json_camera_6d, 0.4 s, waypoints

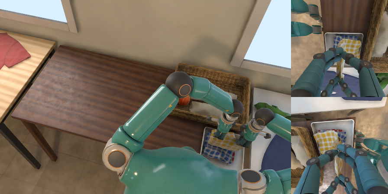R 454 212 1194, -9 57 82, -29 77 -57, 0, tips 0 -12 145, 12 2 146, -12 2 147. L 348 179 1206, -5 57 82, 31 -77 56, 0, tips 0 11 144, 12 1 145, -12 -2 146. Base. Camera 2050, 2 -58 -81
{"right": {"position": [0.454, 0.212, 1.194], "rotation": [0.952, 0.289, -0.096, -0.291, 0.771, -0.567], "gripper": 0.000, "thumb": [0.000, -0.012, 0.145], "index": [0.012, 0.002, 0.146], "middle": [-0.012, 0.002, 0.147]}, "left": {"position": [0.348, 0.179, 1.206], "rotation": [-0.951, -0.277, 0.141, 0.307, -0.771, 0.557], "gripper": 0.000, "thumb": [0.000, 0.011, 0.144], "index": [0.012, 0.001, 0.145], "middle": [-0.012, -0.002, 0.146]}, "base": [0.000, 0.000, 0.000]}

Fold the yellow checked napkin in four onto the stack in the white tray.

{"right": {"position": [0.444, 0.254, 1.201], "rotation": [0.952, 0.289, -0.096, -0.291, 0.771, -0.567], "gripper": 0.000, "thumb": [0.000, -0.006, 0.143], "index": [0.012, -0.001, 0.144], "middle": [-0.012, -0.002, 0.144]}, "left": {"position": [0.338, 0.221, 1.214], "rotation": [-0.951, -0.276, 0.141, 0.307, -0.771, 0.558], "gripper": 0.000, "thumb": [0.000, 0.007, 0.143], "index": [0.012, 0.003, 0.144], "middle": [-0.012, 0.001, 0.144]}, "base": [0.000, 0.000, 0.000]}
